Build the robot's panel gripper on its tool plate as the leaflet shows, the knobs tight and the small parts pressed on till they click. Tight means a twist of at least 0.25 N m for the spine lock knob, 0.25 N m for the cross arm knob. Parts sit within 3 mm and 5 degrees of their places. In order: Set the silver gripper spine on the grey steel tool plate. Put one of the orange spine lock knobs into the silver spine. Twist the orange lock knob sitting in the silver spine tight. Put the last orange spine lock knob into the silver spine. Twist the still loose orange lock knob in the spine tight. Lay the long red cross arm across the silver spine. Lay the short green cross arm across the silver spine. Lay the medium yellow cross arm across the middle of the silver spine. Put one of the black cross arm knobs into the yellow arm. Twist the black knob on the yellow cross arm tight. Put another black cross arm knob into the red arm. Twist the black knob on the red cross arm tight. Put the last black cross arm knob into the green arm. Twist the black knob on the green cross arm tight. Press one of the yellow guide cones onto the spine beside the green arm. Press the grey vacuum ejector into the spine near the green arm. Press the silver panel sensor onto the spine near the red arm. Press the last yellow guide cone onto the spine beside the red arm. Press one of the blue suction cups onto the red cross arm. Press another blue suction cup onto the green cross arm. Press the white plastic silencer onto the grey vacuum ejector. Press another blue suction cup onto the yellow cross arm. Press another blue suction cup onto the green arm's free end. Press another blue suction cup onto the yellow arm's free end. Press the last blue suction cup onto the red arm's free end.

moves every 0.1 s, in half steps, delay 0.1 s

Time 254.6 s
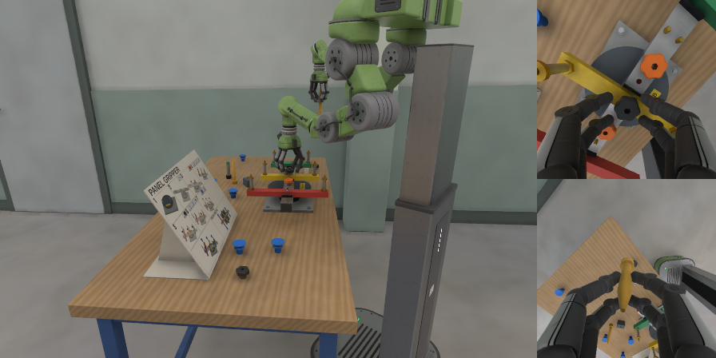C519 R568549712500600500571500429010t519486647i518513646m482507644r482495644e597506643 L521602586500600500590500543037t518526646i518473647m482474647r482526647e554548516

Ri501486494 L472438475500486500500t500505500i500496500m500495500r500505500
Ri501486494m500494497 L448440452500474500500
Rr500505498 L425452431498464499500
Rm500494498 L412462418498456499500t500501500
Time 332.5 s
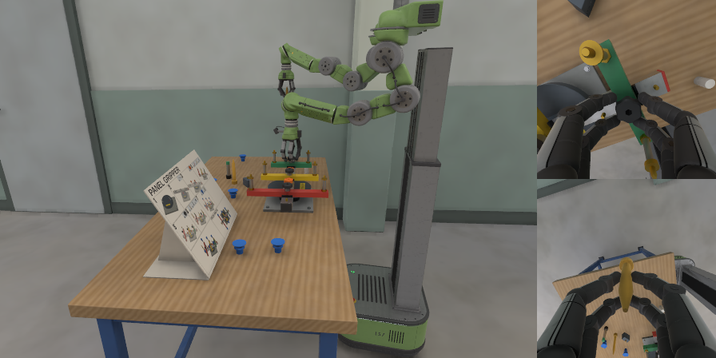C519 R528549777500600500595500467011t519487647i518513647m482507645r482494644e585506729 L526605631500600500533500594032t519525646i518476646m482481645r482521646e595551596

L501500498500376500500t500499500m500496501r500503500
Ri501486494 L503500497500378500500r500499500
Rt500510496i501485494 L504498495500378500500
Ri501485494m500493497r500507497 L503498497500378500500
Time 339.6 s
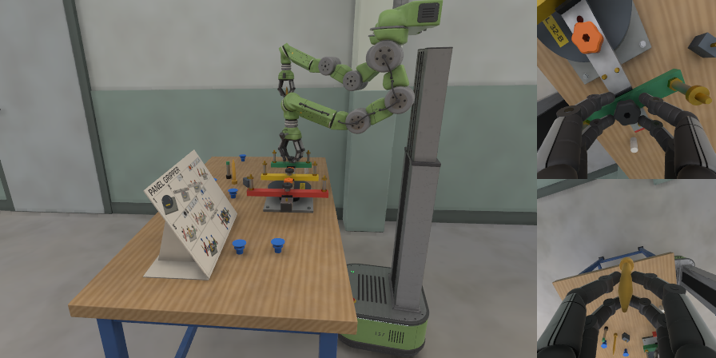C519 R528549777500600500595500467011t519487647i518513647m482506644r482494644e585506728 L526606631500600500408500540033t519524646i518476647m482475647r482525646e594559597

Ri501485494 L501500498500376500500
Ri501485494 L501500496501376498500
Ri501485494 L501498496501378498500
Ri501485494 L503498497500378500500
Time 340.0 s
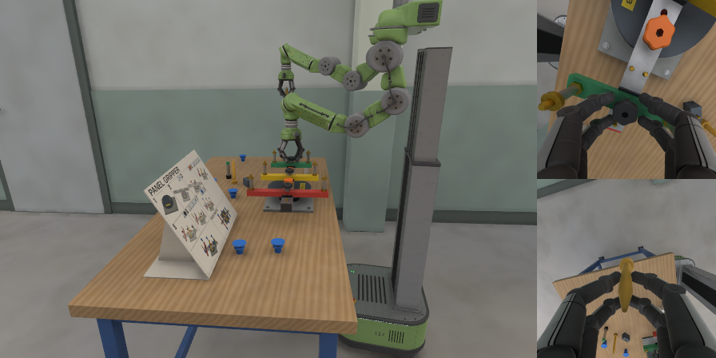C519 R528549777500600500595500467011t519487647i518513647m482506644r482494644e585506728 L526606631500600500411500454033t519524646i518476647m482475647r482525646e593563597

Ri501485494 L503498499500376500500
Ri501486494 L503498499500376500500
Ri501486494 L501500498501378498500
Ri501485494 L501500498501378498500
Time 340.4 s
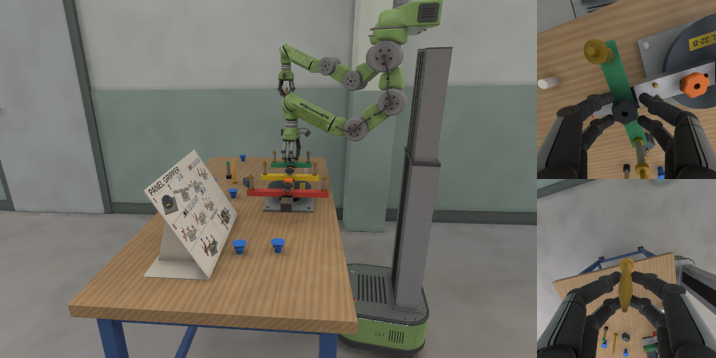C519 R528549777500600500595500467011t519487647i518513647m482506644r482494644e585506728 L526605631500600500478500402033t519524646i518476647m482475647r482525646e592566597

Ri501485494 L501500496500378500500
Ri501485494 L503498497500378500500
Ri501485494 L503498497500378500500
Ri501485494 L501498498500378500500t500498500i500503500m500503500r500498500
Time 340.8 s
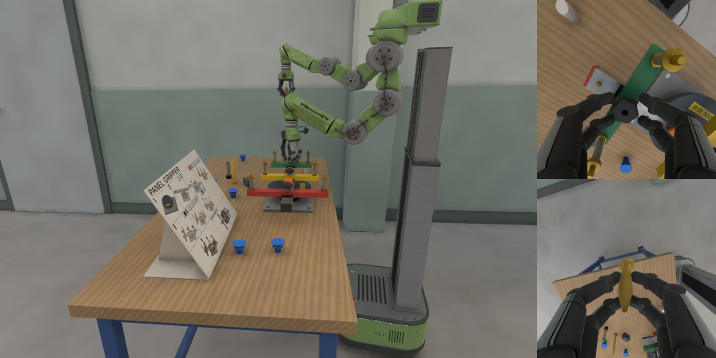C519 R528549777500600500595500467011t519487647i518513647m482506644r482494644e585506728 L526606631500600500552500414033t519524646i518476647m482475647r482525646e591569598

Ri501486494 L501500498500378500500t500492500i500509500m500509500r500492500
Ri501486494 L501500498500384500500t500489500i500512500m500512500r500489500
Ri501486494 L503498497500412500500t500490500i500505500m500507500r500489500
Ri501485494 L501498496500454500500t500501500i500499500m500506500r500495500
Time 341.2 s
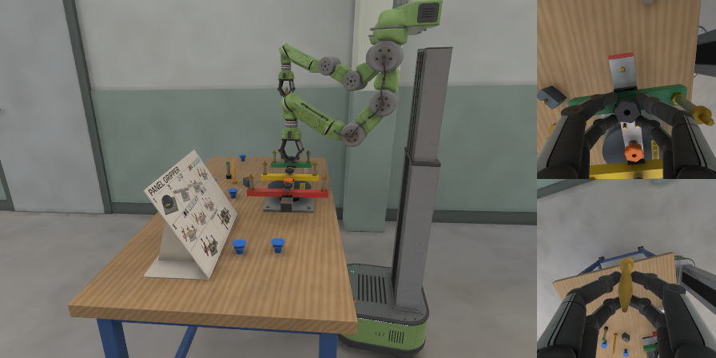C519 R528549777500600500595500467011t519487647i518513647m482506644r482494644e585506728 L526606631500600500599500483022t519519647i518482647m482482647r482519646e590571598

Rt500511496i501485494 L501498496502524501500t500493497i500510496m500507497r500494498
Ri501485494 L501500496502586501500t500484493i500526489m500522490r500482491
Ri501486494 L501500496500616500500t500474488i500537480m500532482r500470483
Ri501486494 L501498496500622500500t499473486i500539477m500534479r500467480
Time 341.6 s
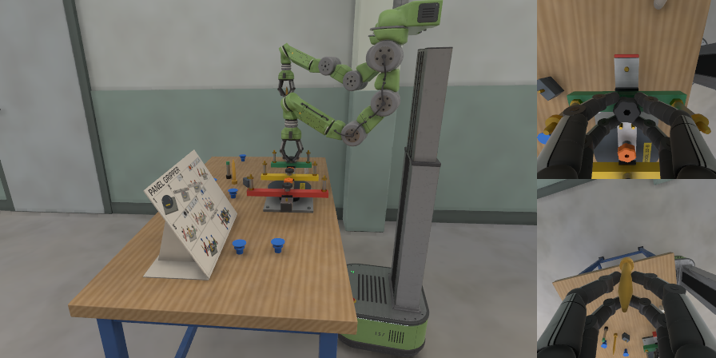C519 R528549777500600500595500467011t519487647i518513647m482506644r482494644e585506728 L526606631500600500597500476018t519517647i518483647m482487646r482514646e591570598

Rt500510496i501486494m500494497r500506497 L503498497500622500500m500531481r500469482
Ri501487495 L503496497500624500500t498476487i500536479m500528483r500471483
Rt500509496i501487495m500495498r500505498 L504496495499622502500t498476488i500536480m500527484r500472484
Ri501487495 L504496495501622503500t498477488
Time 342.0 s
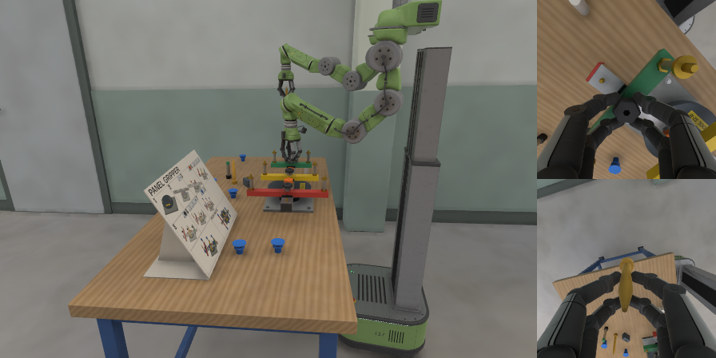C519 R528549777500600500595500467011t519487647i518513647m482506644r482494644e585506728 L526606631501600500544500410015t520515646i518484646m482491645r482511645e591567598

Ri501487495 L504496495499622502500
Ri501487495 L504496493499622502500
Rt500510496i501486494m500494497r500506497 L504496493499622502500
Ri501486494 L504496493500622500500r500473485
